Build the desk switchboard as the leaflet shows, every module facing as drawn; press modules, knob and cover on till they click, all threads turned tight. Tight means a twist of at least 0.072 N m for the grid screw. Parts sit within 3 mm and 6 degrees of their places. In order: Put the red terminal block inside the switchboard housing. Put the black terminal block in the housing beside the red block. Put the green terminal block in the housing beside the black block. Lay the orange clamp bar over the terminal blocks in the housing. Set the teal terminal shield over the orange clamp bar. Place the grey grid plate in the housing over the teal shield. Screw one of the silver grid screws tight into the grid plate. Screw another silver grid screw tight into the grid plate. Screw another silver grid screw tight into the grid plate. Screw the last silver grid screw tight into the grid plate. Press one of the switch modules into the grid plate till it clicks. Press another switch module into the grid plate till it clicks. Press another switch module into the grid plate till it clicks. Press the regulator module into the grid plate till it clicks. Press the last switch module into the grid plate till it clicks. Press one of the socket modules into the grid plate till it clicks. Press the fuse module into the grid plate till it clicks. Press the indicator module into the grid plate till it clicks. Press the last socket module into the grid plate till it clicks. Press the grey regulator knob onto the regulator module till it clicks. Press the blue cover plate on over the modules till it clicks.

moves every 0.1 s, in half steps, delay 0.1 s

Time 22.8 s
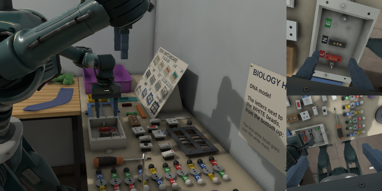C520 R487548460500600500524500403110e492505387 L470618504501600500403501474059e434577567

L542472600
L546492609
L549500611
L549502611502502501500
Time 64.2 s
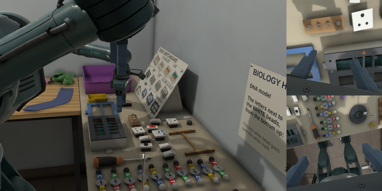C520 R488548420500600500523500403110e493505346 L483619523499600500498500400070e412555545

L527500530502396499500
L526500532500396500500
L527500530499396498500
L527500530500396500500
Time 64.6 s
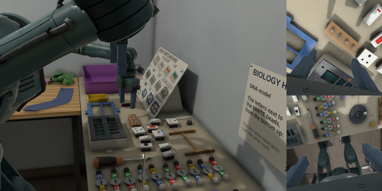C520 R488548420500600500523500403110e493505346 L488619530499600500571501429070e416556544

L525502530500398500500
L522506527500398500500
L518516520502418499500
L515528515502454499500
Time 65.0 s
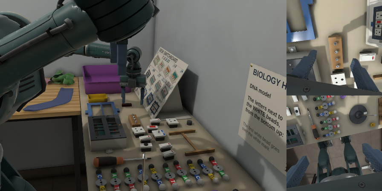C520 R488548420500600500523500403110e493505346 L494619537499600499600501500070e420558542

L509526510500480500500
L504514505
hold
hold
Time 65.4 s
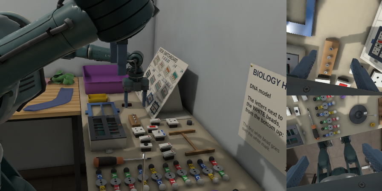C520 R488548420500600500523500403110e493505346 L496624539499600500597501523070e422560541

L493522496500500500460
L486544494500498500460
L489548497500498500460
L496540499500500500461
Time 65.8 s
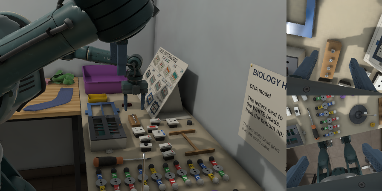C520 R488548420500600500523500403110e493505346 L494629538499600500597501523060e421562541

L498526499
hold
hold
hold
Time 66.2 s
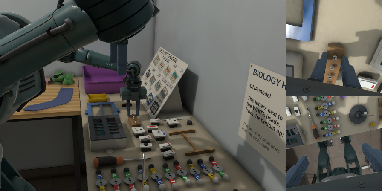C520 R488548420500600500523500403110e493505346 L493635538499600500597501523024e421564540

L502500499500500500480
hold
L500500500
hold
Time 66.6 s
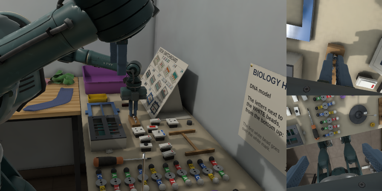C520 R488548420500600500523500403110e493505346 L494635538499600500597501523009e421564540

L500496500
L498474499
L492448494500496500500
L472430481500476500500e468468518
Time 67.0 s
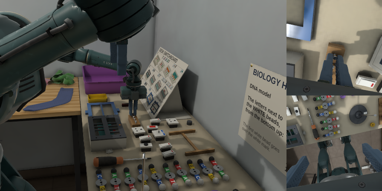C520 R488548420500600500523500403110e493505346 L493632538499600500597501523008e420563541

L451430466500452500500e452462522
L429456450500430500500
L416488441499420502500
L435514454499440502500
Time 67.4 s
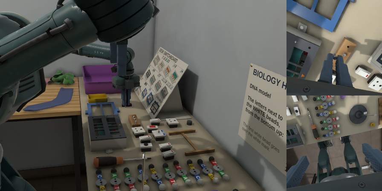C520 R488548420500600500523500403110e493505346 L484619531501600501584499554008e411556545

L466530475498466501500
L487524489498484501500
hold
hold
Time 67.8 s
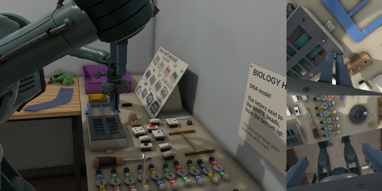C520 R488548420500600500523500403110e493505346 L475623524500600500564500577008e404555546

L499508498
L499514498
L500510500
hold
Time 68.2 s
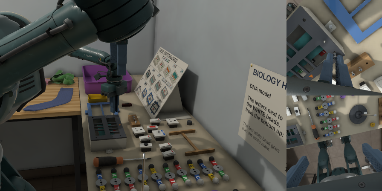C520 R488548420500600500523500403110e493505346 L474624524500600500563500577008e404556545

hold
L500502500
L500504500498502501500
L500506500
L500510500
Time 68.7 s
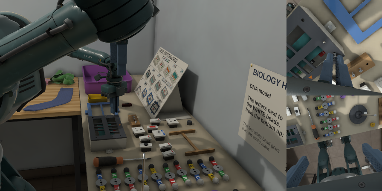C520 R488548420500600500523500403110e493505346 L474625524500600500564500577008e404556545

L500512500
L500510500
L500506500
hold
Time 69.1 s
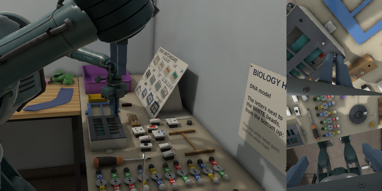C520 R488548420500600500523500403110e493505346 L474627524500600499564501577008e405557545

hold
hold
L500502500
L500506500
L500508500
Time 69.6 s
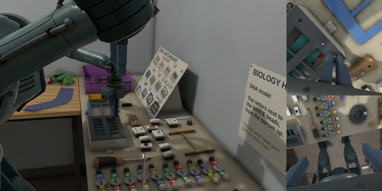C520 R488548420500600500523500403110e493505346 L474628524500600500564501577008e405557545

L502506499
hold
hold
L499504498499548498500
